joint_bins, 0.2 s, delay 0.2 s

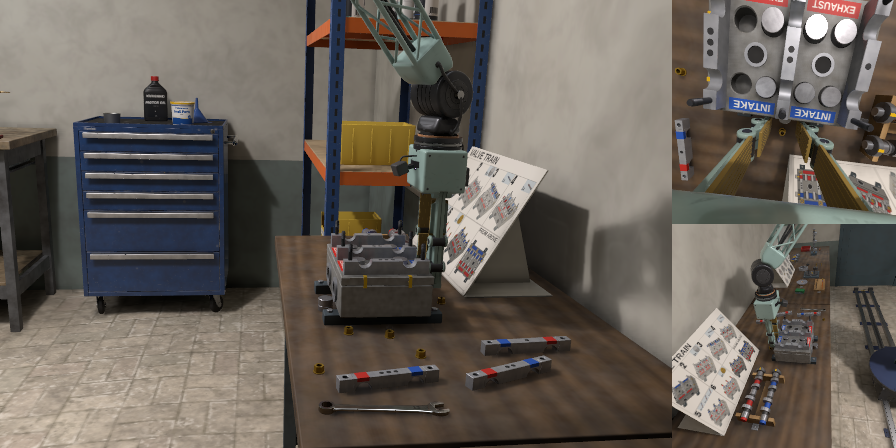R joints 67 63 75 0 42 -158, 393 -873 68, 0 0 -100, 100 1 0, 49. Torso joints 224. Base. Camera -716 -543 427, 96 -13 -23, -12 -99 3

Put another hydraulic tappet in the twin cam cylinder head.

128 130 127 128 126 128 70 128 128 128 128
